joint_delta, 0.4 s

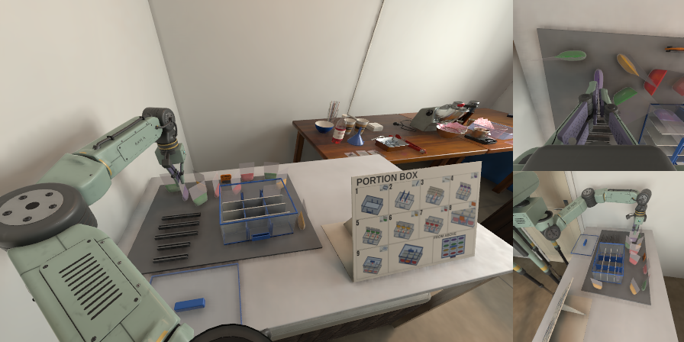R joints -44 107 92 72 -107 -93 -19, 831 77 108, 0 0 -100, -15 -99 0, 2. Torso joints 618. Base. Camera 238 -29 542, 75 -27 -60, -34 -94 0

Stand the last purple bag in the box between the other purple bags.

R516538466449480442650501 B500500500
